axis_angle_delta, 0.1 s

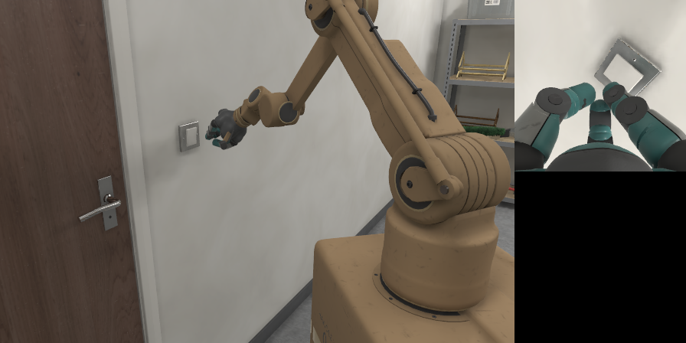R 309 -735 1138, 59 -59 -55, 39 -39 84, 8, tips 0 -17 119, 13 7 122, -11 6 121. Camera 386 495 1453, -16 -93 -33, -99 17 -1

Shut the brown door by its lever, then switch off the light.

position: 0.3 -0.3 0.0; gripper: 0.9; thumb: 0.0 0.0 0.0; index: 0.0 0.0 0.0; middle: -0.3 0.2 0.1
